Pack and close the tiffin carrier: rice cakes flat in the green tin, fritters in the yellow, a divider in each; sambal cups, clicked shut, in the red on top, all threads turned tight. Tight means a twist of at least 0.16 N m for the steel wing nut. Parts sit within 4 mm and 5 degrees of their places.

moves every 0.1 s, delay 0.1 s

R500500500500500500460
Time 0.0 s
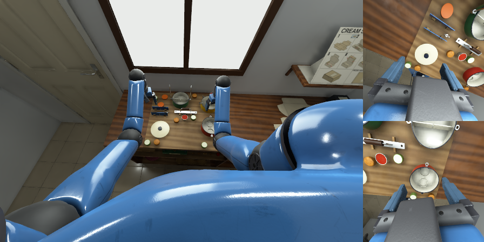C560 R550679378500600500597500526094e545646302 L437668376500600500597500526094e438628298

R499502496
R497506489500501500500
R495513480
R492519471500502500500 L500499499
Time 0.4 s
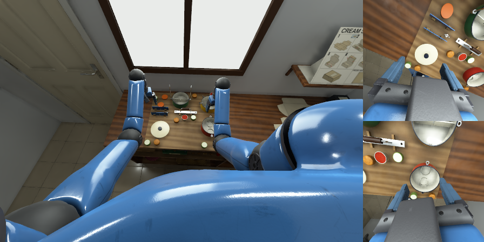C560 R549681375500600500597500525074e545647300 L437668376500600500597500526094e438628298

R490525462500503500500
R489529456500503500500
R488531453500503500500
R488532453500503500500
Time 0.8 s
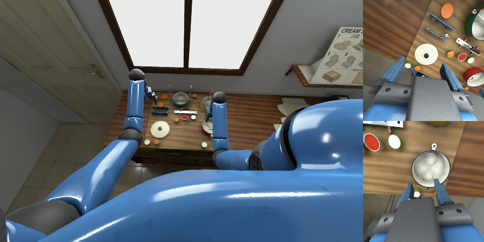C560 R544694355500600500598500521054e543654277 L437668376500600500597500526094e438628298

R488532453500504500500
R488531454500504500500
R489529457500503500500
R490525462499502501500
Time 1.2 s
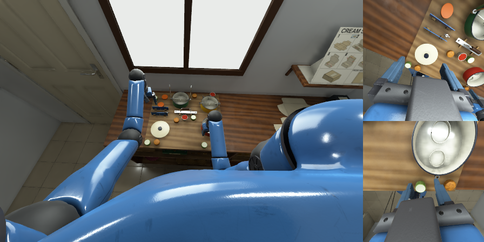C560 R539708335501600501599499515054e543655255 L437668376500600500597500526094e438628298

R493519472499502501500
R495513481500502500500
R497507489
hold
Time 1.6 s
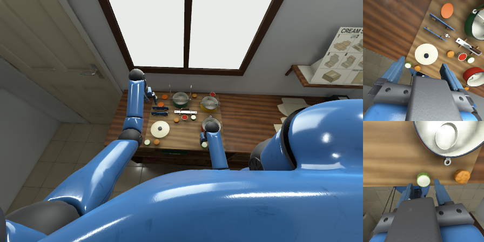C560 R536714326500600500599500513054e545654246 L437668376500600500597500526094e438628298

R500500500
hold
R500500500
R500505500
R500512500
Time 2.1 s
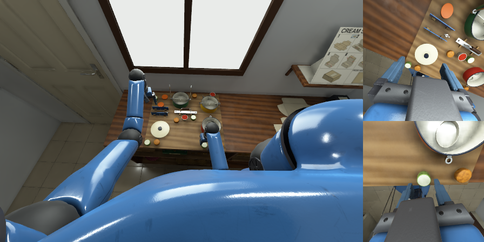C560 R536715326500600500599500513054e545654246 L437668376500600500597500526094e438628298

R500517501
R501521501
R501520500
R500517499
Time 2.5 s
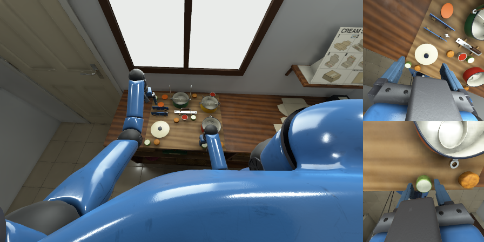C560 R537724326500600500599500513054e544655247 L437668376500600500597500526094e438628298

R500511499
R500504500
hold
R500499500500500501485
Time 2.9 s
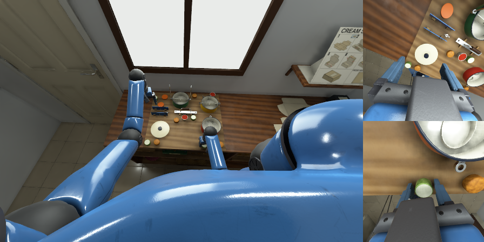C560 R537727326500600500599500513054e544655248 L437668376500600500597500526094e438628298

hold
hold
hold
hold
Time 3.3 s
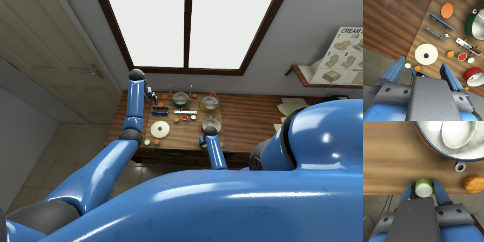C560 R537727326499600500599501513043e544655247 L437668376500600500597500526094e438628298

hold
hold
hold
hold
R500500500
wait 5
R500492500
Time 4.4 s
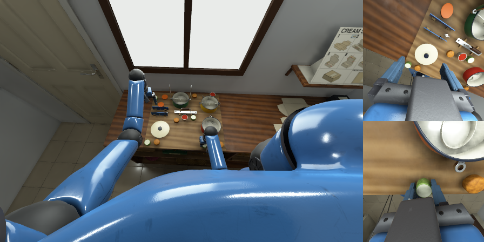C560 R537727326499600500599501513040e544655248 L437668376500600500597500526094e438628298

R500484500
R500478500
R501474503500501500500
R503472513500504500500
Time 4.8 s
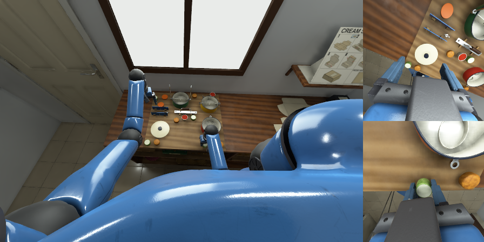C560 R537719326499600500599501513040e544654247 L437668376500600500597500526094e438628298

R506471524500508499500
R510470534500511499500
R512470542499513500500
R512471546499515500500
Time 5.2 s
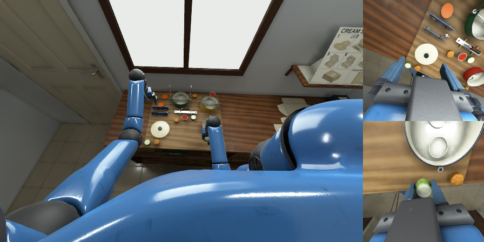C560 R540706338500600500600500499040e543656261 L437668376500600500597500526094e438628298

R512471547500516500500
R513470547500515500500
R513470547500515500500
R513470546500516499500
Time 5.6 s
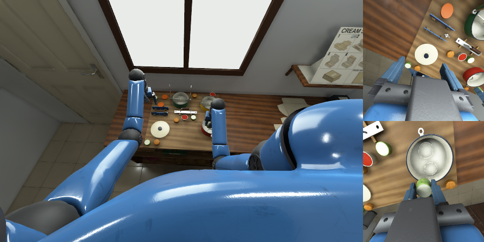C560 R545695356500600500598500479040e543654278 L437668376500600500597500526094e438628298

R513470546500516499500
R513471546501515500500
R512472544501514500500
R510475539500512500500
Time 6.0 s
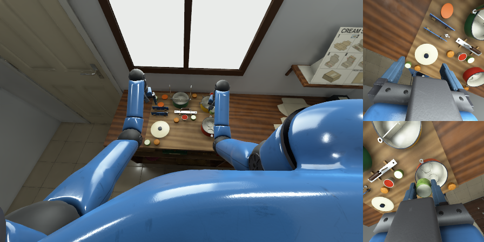C560 R551681379500600500589500454040e546644305 L437668376500600500597500526094e438628298

R509479532500510499500
R507485522501508499500
R504490514501505500500
R502495506
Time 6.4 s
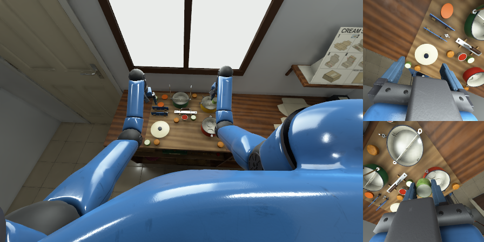C560 R554673392501600499581499442040e548637316 L437668376500600500597500526094e438628298

hold
hold
R499499500
hold
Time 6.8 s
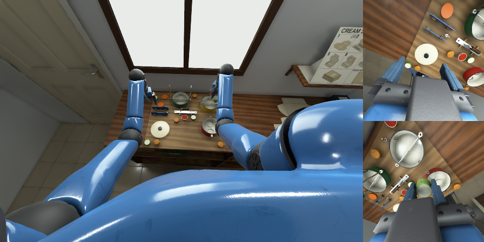C560 R555672393500600500581499441040e548636317 L437668376500600500597500526094e438628298

B502503500
B507509499
B512515499
B516521498
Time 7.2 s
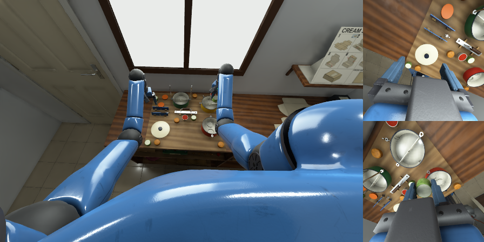C560 R554672393500600500581500441040e545636318 L436668376500600500597500526094e435628299

B520526498
B523531498
B526534497
B528536496
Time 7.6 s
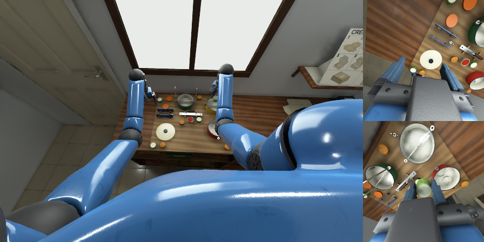C560 R554672393500600500581500441040e545636317 L437668376500600500597500526094e436628299

B530538497
B530539497
B530539497
B529538497
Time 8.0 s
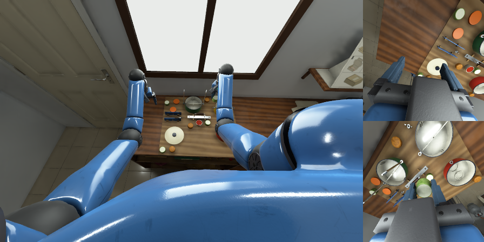C560 R554672393500600500581500441040e545636318 L437668376500600500597500526094e435628299

B527536497
B524532497
B521528498
B518523498
